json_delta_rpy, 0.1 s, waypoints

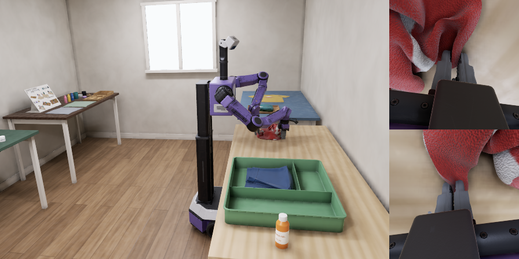R 505 -6 18, -3 13 -99, -26 96 13, 7. L 306 87 15, 12 3 -99, -97 -23 -12, 13. Base. Camera 307 -2420 831, -19 93 -30, 98 19 -4

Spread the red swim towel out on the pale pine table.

{"right": {"position": {"x": -0.1, "y": 0.7, "z": -2.4}, "rotation": {"roll": -0.3, "pitch": 0.0, "yaw": 0.0}}, "left": {"position": {"x": 9.5, "y": 2.0, "z": -1.9}, "rotation": {"roll": 0.7, "pitch": -1.5, "yaw": 0.2}, "grip": 0.02}}
